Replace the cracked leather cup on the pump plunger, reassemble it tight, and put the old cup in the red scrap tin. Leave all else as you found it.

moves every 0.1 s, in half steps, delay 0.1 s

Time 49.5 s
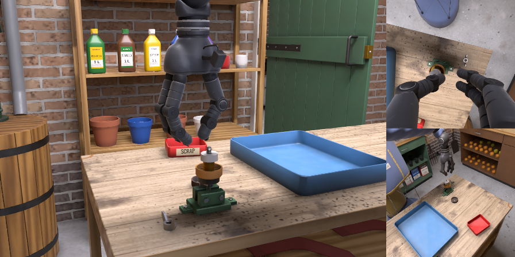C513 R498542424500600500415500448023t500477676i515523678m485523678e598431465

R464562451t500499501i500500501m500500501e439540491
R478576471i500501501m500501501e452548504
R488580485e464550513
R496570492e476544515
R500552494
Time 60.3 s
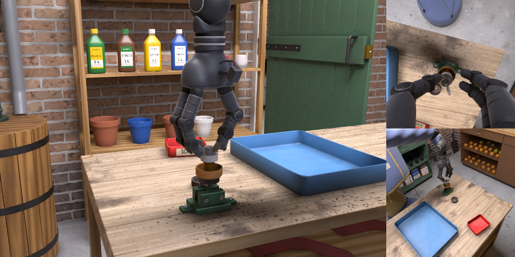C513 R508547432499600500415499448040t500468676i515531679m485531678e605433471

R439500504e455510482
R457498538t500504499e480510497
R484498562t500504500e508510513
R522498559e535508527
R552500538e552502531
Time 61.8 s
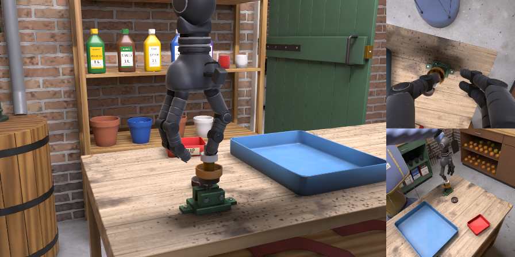C513 R501548426500600500414500448047t500461678i515531679m485531678e598434468

Rt500511498
Rt500512498
R496498501t500514497
R505496498t500515497
R512492496t500515497
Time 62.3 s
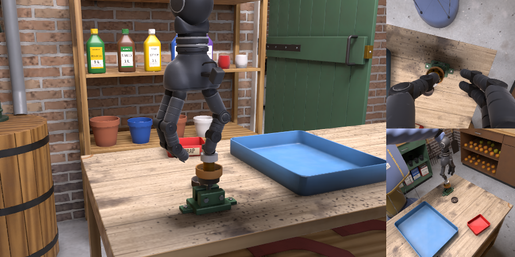C513 R500548426501600500414500449046t500462678i515531679m485531678e597433467

R510480497t500512497
R504464499t500504498i500503500m500503500
R502442507t500490500i500511500m500511500
R503430522500496500500t500484501e528468487
R506458555500492500500t500485502e532482501
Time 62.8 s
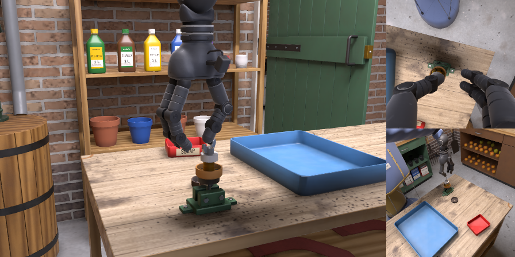C513 R502543426500600499415500448035t500475674i515532679m485532678e602430467

R508498584500488500500t500491501e529504519
R509520601500486500500t500495501e526516528
R509524601502484501500e524518528
R509528593502486501500e518522526
R510538584502488501500e512526526
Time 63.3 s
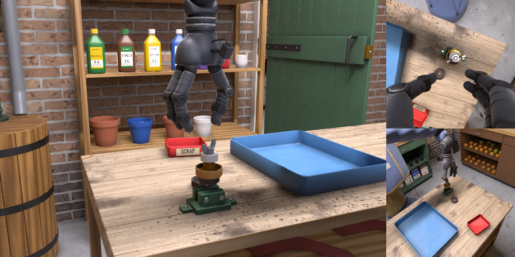C513 R504539449500600499421499438062t500457677i515541679m485542678e610430471

R507554564502490501500
R504568542502494501500
R501578520
R501578504e482542521
R501568496
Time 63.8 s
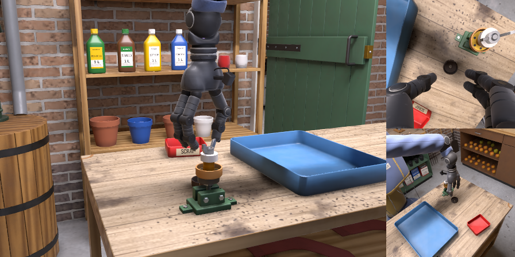C513 R506556465500600499426499433062t500457677i515542679m485542678e611439479

R502550494502498501500
R501526498
R501508498500500500500
hold
hold
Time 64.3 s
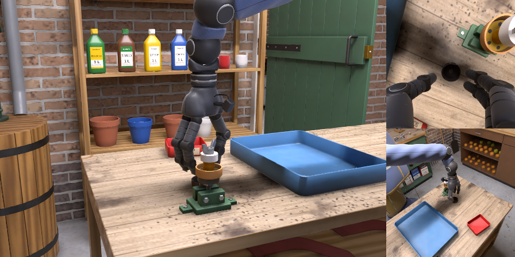C513 R506568465500600499427500432062t500457677i515542679m485542678e609445481

hold
R501508498
R501522498
R501536498
R501542498t500504500i500495500m500496500e488526510
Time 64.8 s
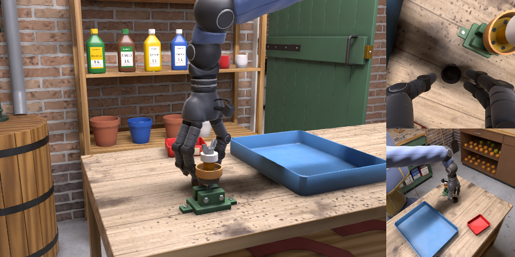C513 R506572465500600499426500432062t500457677i515542679m485542678e608447482

R501536496t500512500i500488500m500488500e491520507
R501520496t500503499i500497499m500497499
R499508496t500502500i500497500m500498500
Rt500504499i500497499m500497499
Rt500510498i500492499m500493499
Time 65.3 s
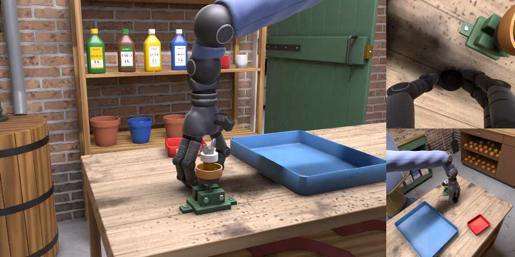C513 R506579465500600499426500432051t500462677i515535678m485536678e606451484

R501498498t500513497i500489498m500490498
R501496498
R501484498t500512497m500490498
R501468498
R499444502
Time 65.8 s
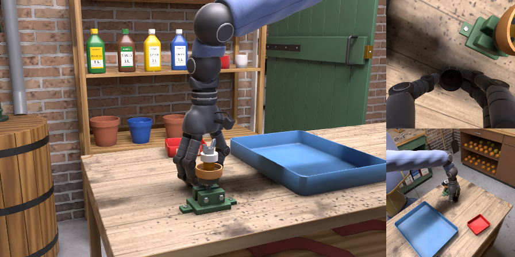C513 R506577465500600499426499432045t500465676i515533678m485533678e607450484

R498424512e515466486
R493428538e512468485
R487446566e505482491
R485472584e496500499
R485492595e489510502
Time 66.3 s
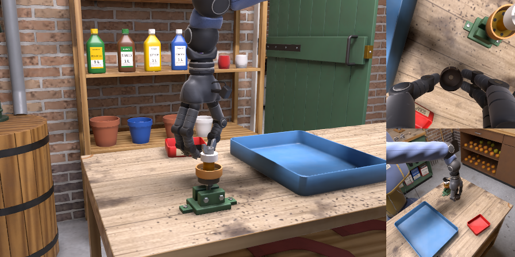C513 R505561476499600499427499432045t500466676i515533678m485533678e610443481

R485500595e484516503
R483500594e478520503
R483500594e474522501
R483502594e470526502
R483502594e470546513
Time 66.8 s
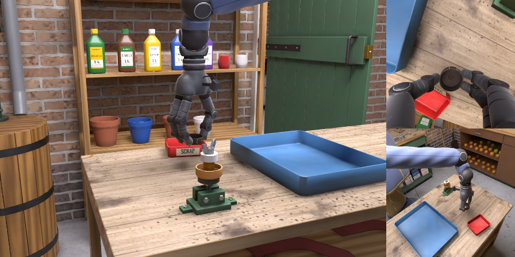C513 R500562503500600498426499432045t500466676i515533678m485533678e606446481

R483502594
R486504593
R484500586
R488498568
R491498548
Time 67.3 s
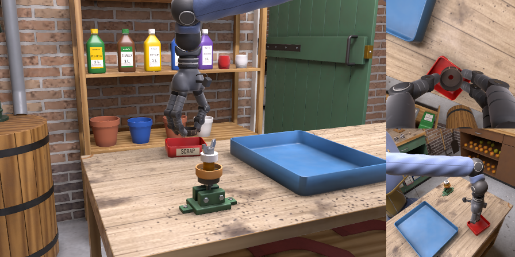C513 R496563529500600498426499432045t500466676i515533678m485533678e596455481

R496498524
R498496506
hold
hold
R499498497502500501500
